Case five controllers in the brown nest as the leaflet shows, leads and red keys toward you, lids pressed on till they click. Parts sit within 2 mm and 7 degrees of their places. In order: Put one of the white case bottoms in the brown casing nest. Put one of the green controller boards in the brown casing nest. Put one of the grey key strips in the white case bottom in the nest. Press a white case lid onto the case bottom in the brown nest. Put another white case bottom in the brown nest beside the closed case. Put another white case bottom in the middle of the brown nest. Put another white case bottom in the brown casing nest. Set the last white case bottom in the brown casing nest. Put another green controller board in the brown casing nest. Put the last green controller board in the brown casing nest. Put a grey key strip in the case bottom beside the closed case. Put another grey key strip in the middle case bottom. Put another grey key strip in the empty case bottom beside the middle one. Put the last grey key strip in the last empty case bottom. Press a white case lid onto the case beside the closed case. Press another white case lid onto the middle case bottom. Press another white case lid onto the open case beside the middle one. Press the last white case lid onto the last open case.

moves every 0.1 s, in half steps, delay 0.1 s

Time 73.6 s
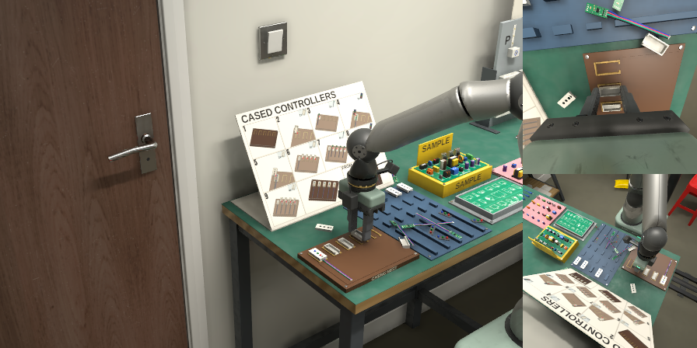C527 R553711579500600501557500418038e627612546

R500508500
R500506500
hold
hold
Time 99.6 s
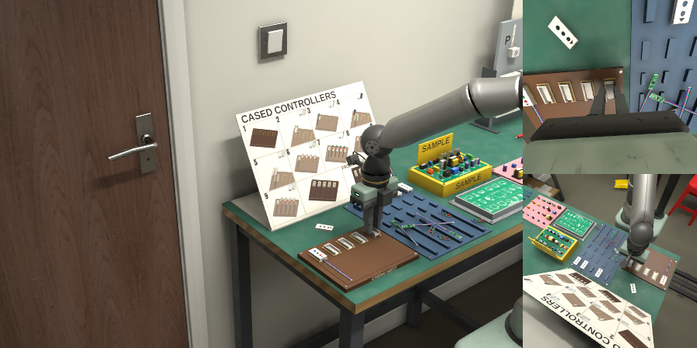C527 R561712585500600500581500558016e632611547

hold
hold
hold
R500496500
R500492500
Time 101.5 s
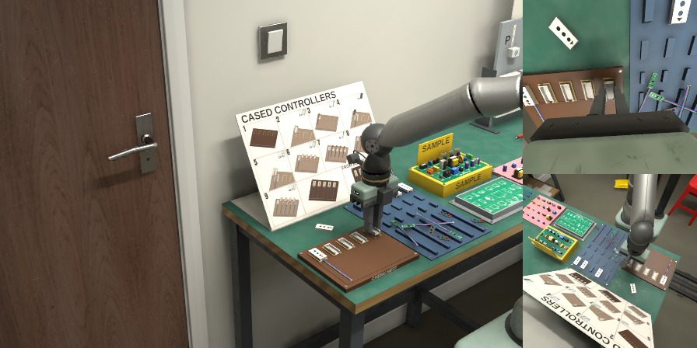C527 R561711585500600500582500557016e632611546

R499506502
hold
R500502500
hold
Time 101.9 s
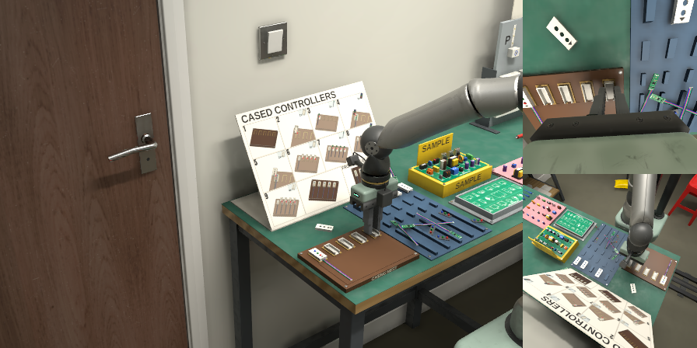C527 R561712585500600500582500557016e632611547

hold
R500496500
R500492500
R500490500
R500490500
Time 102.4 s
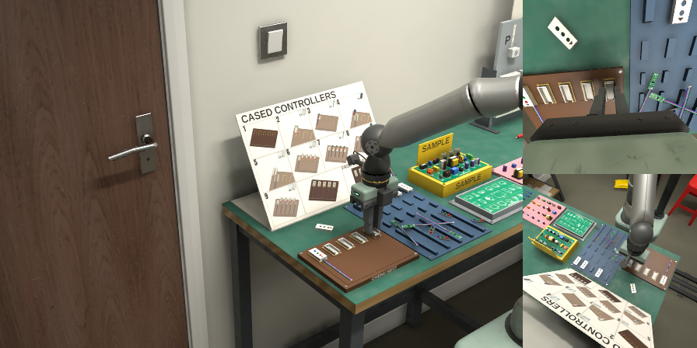C527 R561711585500600500582500557016e632611546

hold
R500498500
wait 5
R500502500
hold
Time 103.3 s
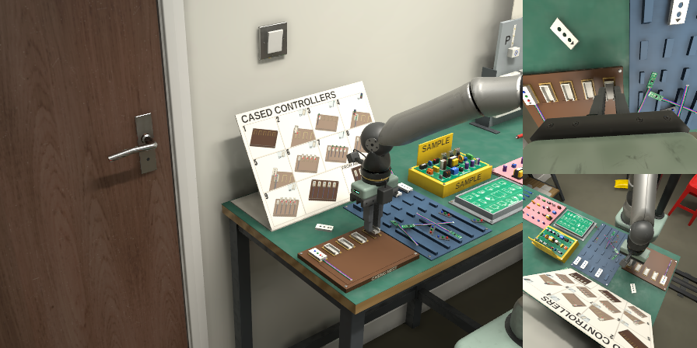C527 R561710585500600500582500557016e632611546

R500506500
R500510500
R500510500
R500506500
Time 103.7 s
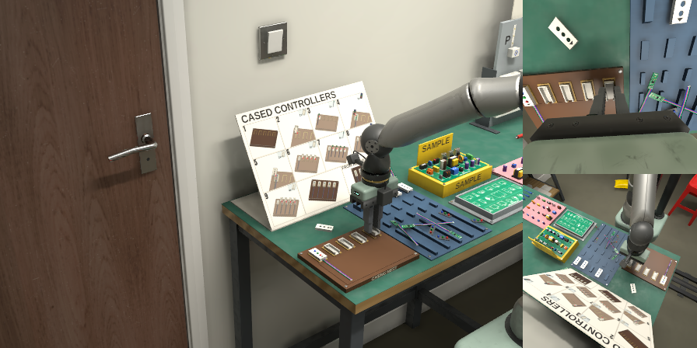C527 R561711585500600500582500557016e632611546

hold
hold
hold
R500496500
R500492500
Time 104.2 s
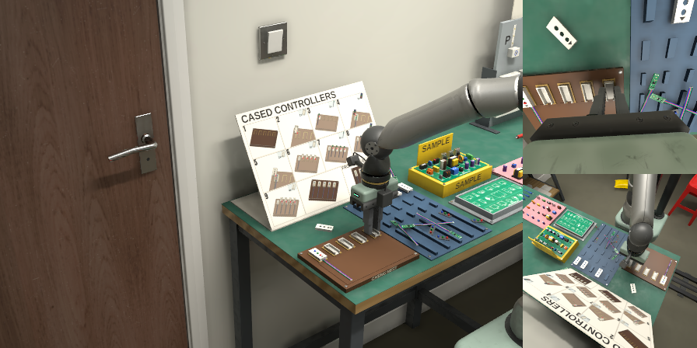C527 R561712585500600500582500557016e632611547

R500490500
R500490500
hold
hold
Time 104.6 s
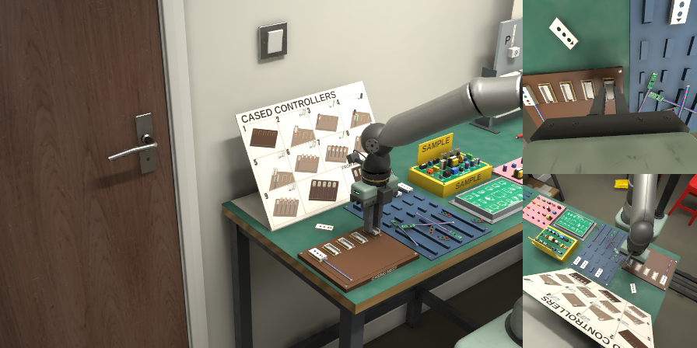C527 R561711585500600500582500558016e632611546

hold
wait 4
R500504500
R500508500
R500510500
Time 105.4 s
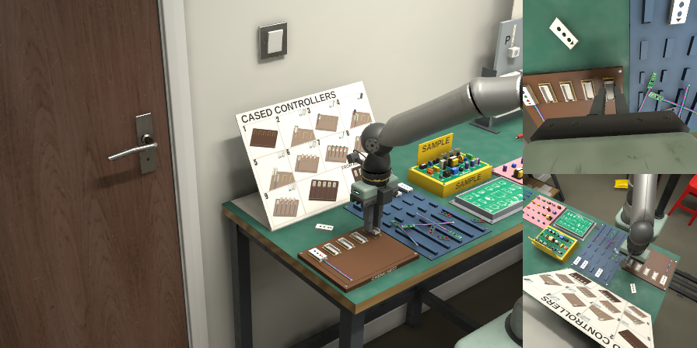C527 R561710585500600500582500557016e632611546

R500510500
R500510500
hold
R500504500
